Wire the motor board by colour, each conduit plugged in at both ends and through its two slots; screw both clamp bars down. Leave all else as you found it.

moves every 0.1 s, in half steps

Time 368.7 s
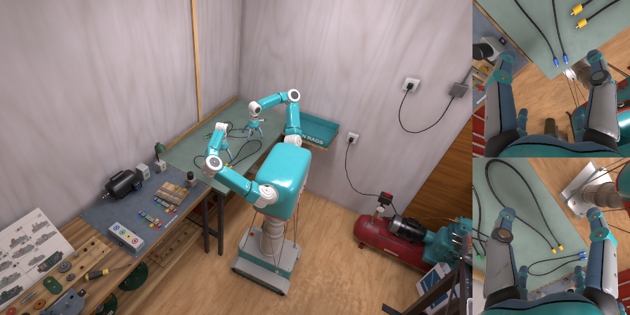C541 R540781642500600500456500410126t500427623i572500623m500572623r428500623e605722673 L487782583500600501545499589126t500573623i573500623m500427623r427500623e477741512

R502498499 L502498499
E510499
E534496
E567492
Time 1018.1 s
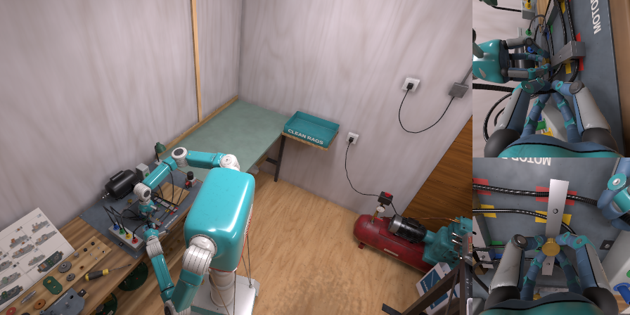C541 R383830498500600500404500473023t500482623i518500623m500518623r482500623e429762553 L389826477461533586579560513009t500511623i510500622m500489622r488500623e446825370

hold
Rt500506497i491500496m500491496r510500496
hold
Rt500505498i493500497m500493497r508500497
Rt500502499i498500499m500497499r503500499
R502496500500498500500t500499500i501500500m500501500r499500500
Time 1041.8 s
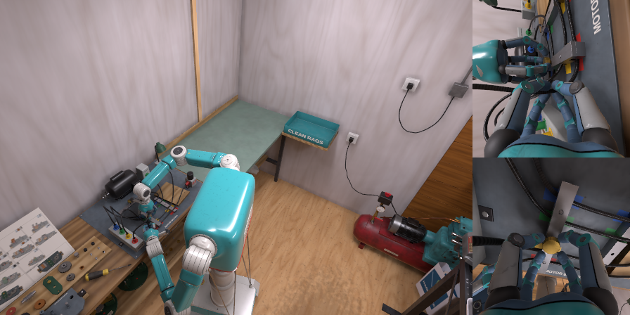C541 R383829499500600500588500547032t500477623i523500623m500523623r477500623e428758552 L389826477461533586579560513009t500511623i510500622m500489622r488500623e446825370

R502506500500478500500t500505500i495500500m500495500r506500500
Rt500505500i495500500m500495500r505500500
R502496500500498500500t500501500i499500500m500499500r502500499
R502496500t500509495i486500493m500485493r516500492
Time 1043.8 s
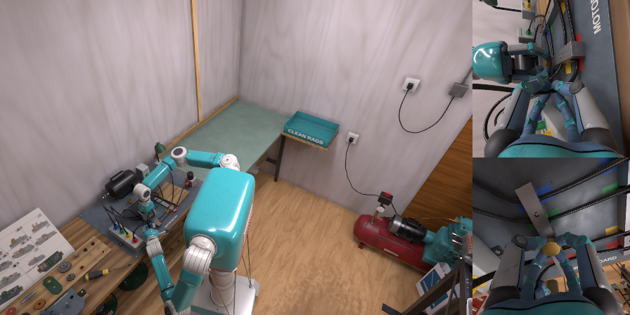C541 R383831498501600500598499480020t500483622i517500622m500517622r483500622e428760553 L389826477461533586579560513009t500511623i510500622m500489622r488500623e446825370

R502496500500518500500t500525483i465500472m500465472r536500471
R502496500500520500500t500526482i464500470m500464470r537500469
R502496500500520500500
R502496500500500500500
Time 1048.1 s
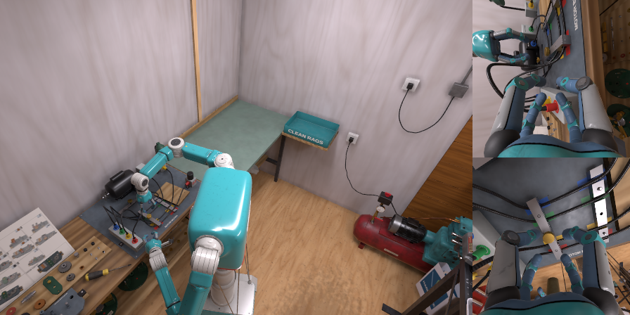C541 R382815503500600500598500481049t500469623i531500623m500532623r468500624e423751562 L397820456459533585579560515027t500520623i520500623m500480623r480500623e458820352

R514498529500508500500 L502498522500508500500 B500507520
R516498527500508500500 L501498520500508500500 B500507518
R515496523500506500500 L503496520500508500500e483502511 B500508517
R513496519500506500500 L503496516500506500500 B501509515
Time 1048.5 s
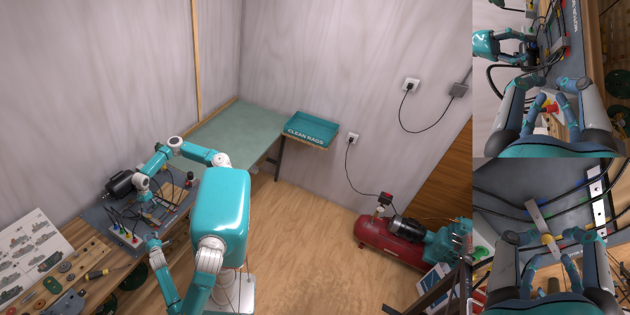C541 R383815504500600500598500480049t500469623i531500623m500532623r468500624e421750565 L397820457459533585579560514027t500520623i520500623m500480623r480500623e459820353

R511498516500504500500 L502496514500504500500 B502509513
R506498512500504500500 L500498512500504500500 B503510507
R508498512500504500500 L500498510500504500500
R508496514500504500500 L502498510500504500500
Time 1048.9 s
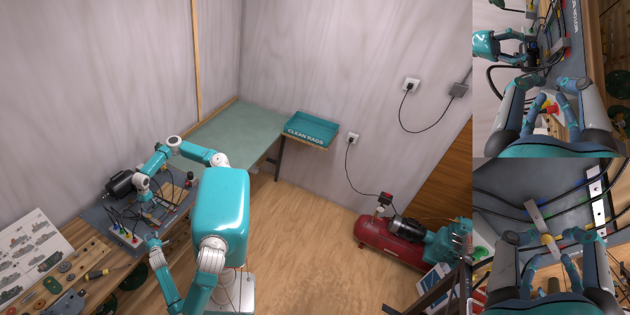C541 R383815505500600500598500480049t500469623i531500623m500532623r468500624e420750567 L397820457460533585579559514027t500520623i520500623m500480623r480500623e459820354

R508496512500504500500 L504496508500504500500
L500496506
R502498502 L500498502
hold
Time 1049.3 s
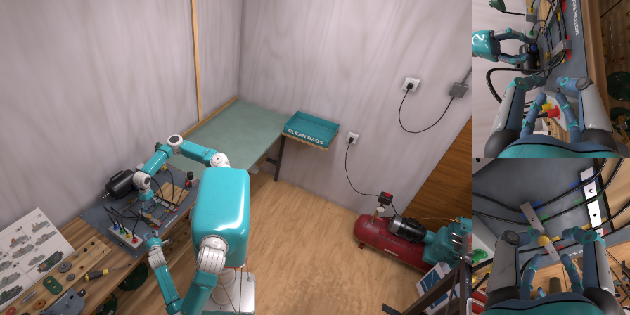C541 R384815507500600500597499477049t500469623i531500623m500532623r468500624e420750568 L397820459462534586580559512027t500520623i520500623m500480623r480500623e457819355

hold
hold
B500500500
E490502
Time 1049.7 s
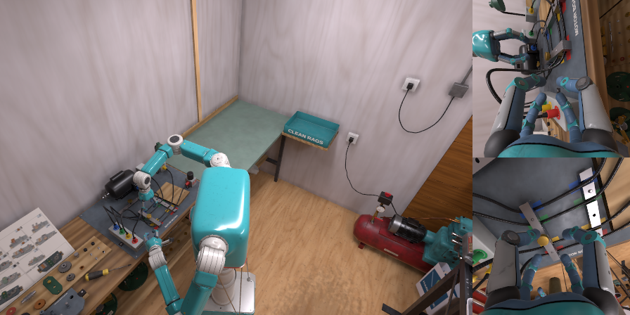C541 R384815507501600500597499477049t500469623i531500623m500532623r468500624e421750568 L398820459462534586580559512027t500520623i520500623m500480623r480500623e458819355

E465507
E432514
R498498498 E405519
E394521
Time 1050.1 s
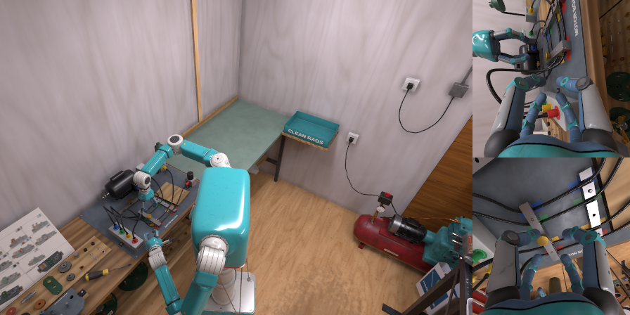C541 R384815507501600500597499477049t500469623i531500623m500532623r468500624e421750568 L398820459462534586580559512027t500520623i520500623m500480623r480500623e458819355

E403520
E431514
hold
hold
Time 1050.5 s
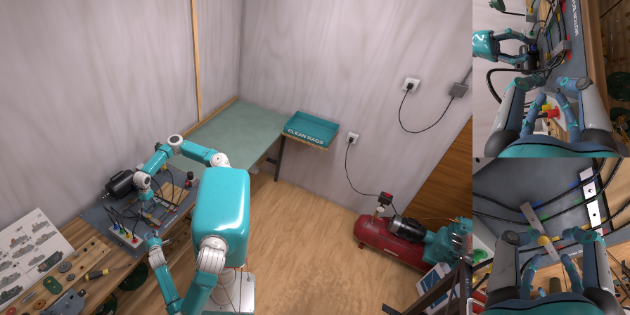C541 R384815507501600500597499477049t500469623i531500623m500532623r468500624e421750568 L398820459462534586580559512027t500520623i520500623m500480623r480500623e457819355

hold
hold
hold
hold
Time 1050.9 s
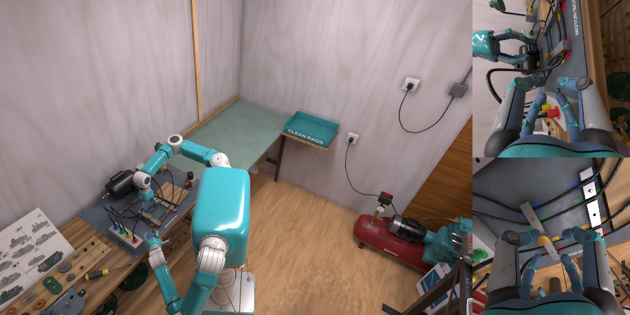C541 R384815507500600500597499477049t500469623i531500623m500532623r468500624e421750568 L398820459462534586580559512027t500520623i520500623m500480623r480500623e457819355

R498498504500504500500
R473496524500528500500
R447496544500552500500
R437496553500564500500
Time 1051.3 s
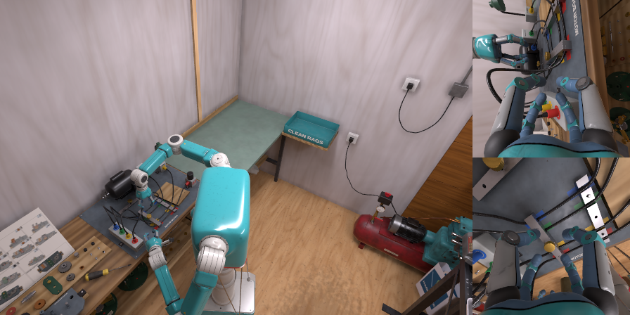C541 R378815511501600500591499458049t500469623i531500623m500532623r468500624e421750569 L398820459462533586580559512027t500520623i520500623m500480623r480500623e458819355

R435496554500566500500
R435500550500566500500
R432504542501566502500
R426512534501564502500
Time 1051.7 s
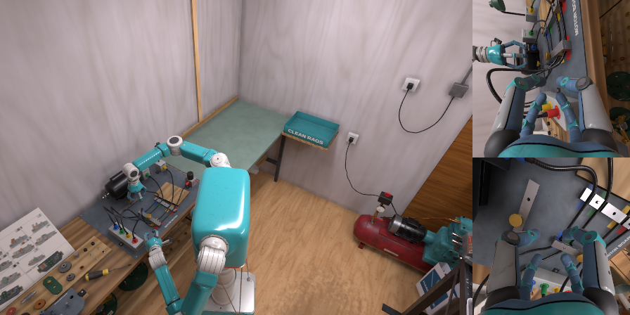C541 R363816522501600500559499419049t500469623i531500623m500532623r468500624e419752566 L398820459462534586580559512027t500520623i520500623m500480623r480500623e458819355

R426518527500562500500
R439524520500552500500
R451532514501538502500
R468540507501520502500
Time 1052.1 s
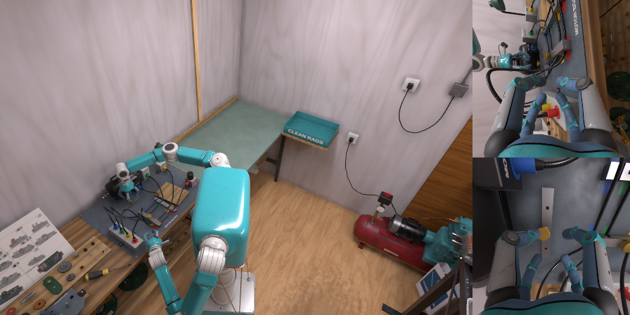C541 R349822527501600500523499403049t500469623i531500623m500532623r468500624e415757555 L398820459461534586580559513027t500520623i520500623m500480623r480500623e458819355

R481542501501508502500
R490528500
R498510501
hold
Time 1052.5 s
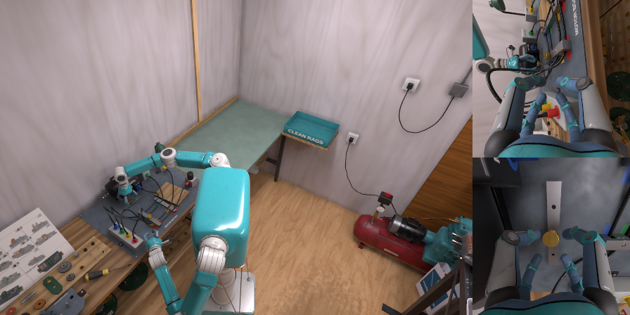C541 R346828527501600500520500402049t500469623i531500623m500532623r468500624e413761550 L398820459462534586580559513027t500520623i520500623m500480623r480500623e458819355

hold
hold
R503512501t500501500i499500500m500499500r502500500e503500501
R504526499
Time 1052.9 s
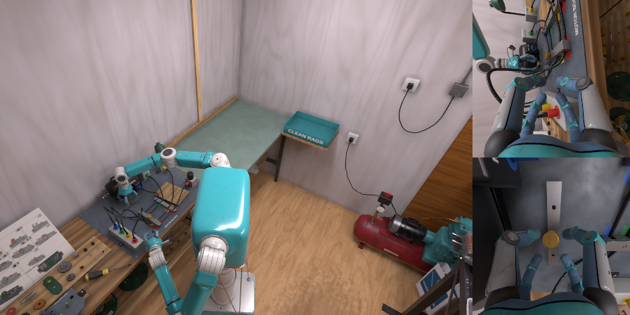C541 R346830527500600500520500402049t500469623i531500623m500532623r468500624e413761550 L398820459462533586580559513027t500520623i520500623m500480623r480500623e458819355

R506530498r501500500
R507528500m500499500
R506518501
hold
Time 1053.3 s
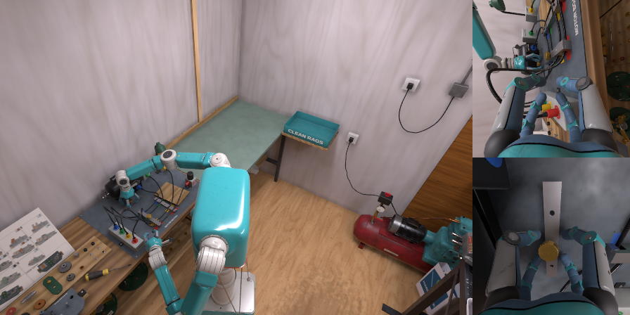C541 R347836527500600500520500402047t500470623i530500623m500531623r470500623e414764550 L398820459462534586580559513027t500520623i520500623m500480623r480500623e458819354

R502500499
hold
hold
hold
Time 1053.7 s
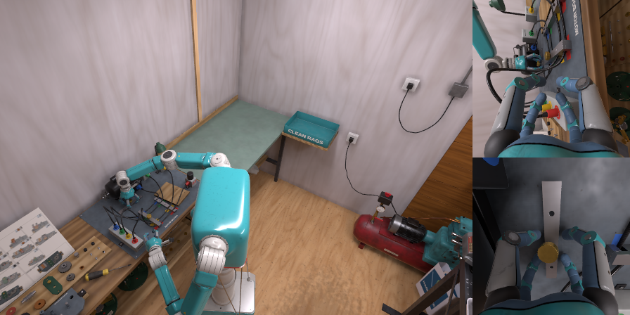C541 R347836527500600500520500402047t500470623i530500623m500530623r470500623e414764550 L398820459462534586580559513027t500520623i520500623m500480623r480500623e458819354

hold
R500502500
R500506500
R502506499
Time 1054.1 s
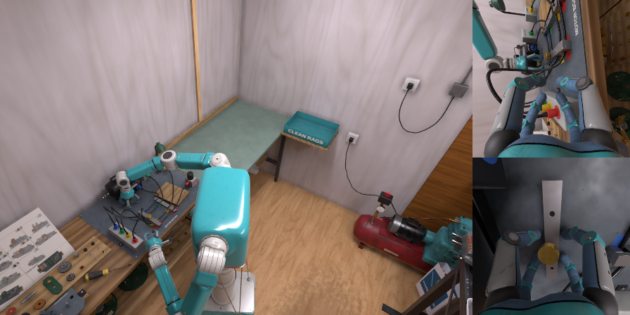C541 R347837527500600500520500402047t500470623i530500623m500530623r470500623e414765549 L398820459462534586580559513027t500520623i520500623m500480623r480500623e458819354

R503506501
R503506501
R503508501
R503510501
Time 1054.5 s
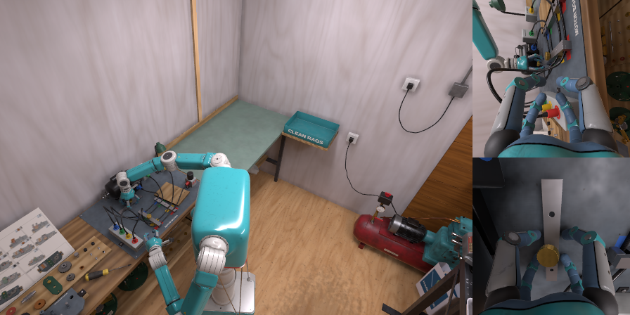C541 R347838527500600500520500402047t500470623i530500623m500530623r470500623e414766548 L398820459461533586580559513027t500520623i520500623m500480623r480500623e458819355

R501498502
hold
hold
hold
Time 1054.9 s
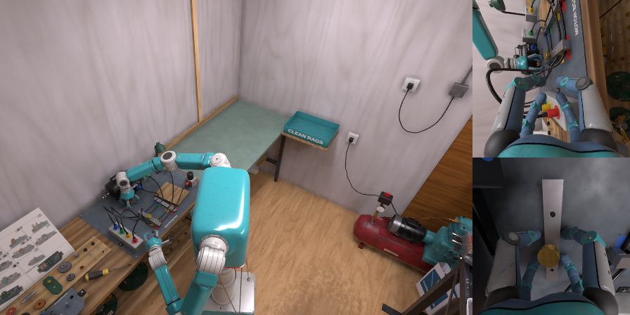C541 R347838527500600500520500402047t500470623i530500623m500530623r470500623e414765549 L398820459462534586580559513027t500520623i520500623m500480623r480500623e458819355

hold
R502498499
R503498501t500505500i493500500m500495500r506500500
Ri490500500
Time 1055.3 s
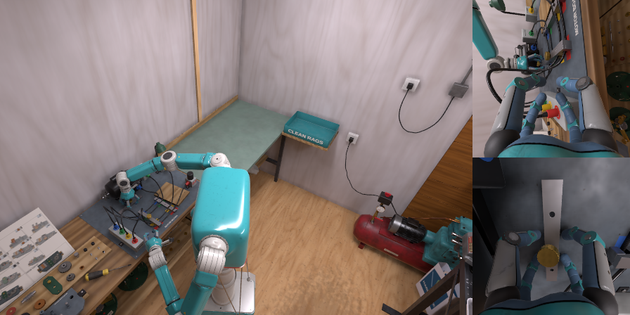C541 R347838527500600500520500402047t500470623i530500623m500530623r470500623e414765549 L398820459462533586580559513027t500520623i520500623m500480623r480500623e458819355

Rt500506500i495500500m500495500
Rt500506500i495500500m500495500r506500500
Ri497500500m500495500r505500500
Rt500503499i497500499m500497499r504500499
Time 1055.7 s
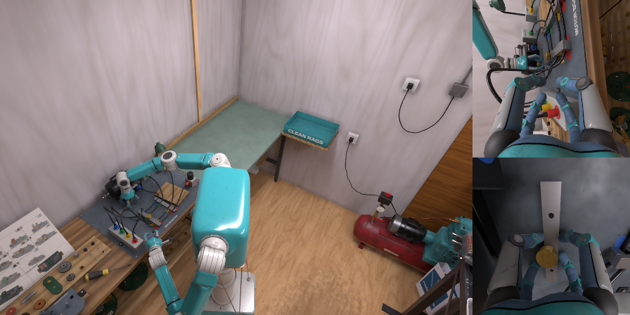C541 R347838527500600500520500402034t500477624i524500623m500524623r476500624e414765549 L398820459462533586580559513027t500520623i520500623m500480623r480500623e458819354

Rt500508496i487500495m500488495r512500495
Rt500514493i479500489m500480490r520500489
Rt500516492i476500488m500478489r522500488
hold
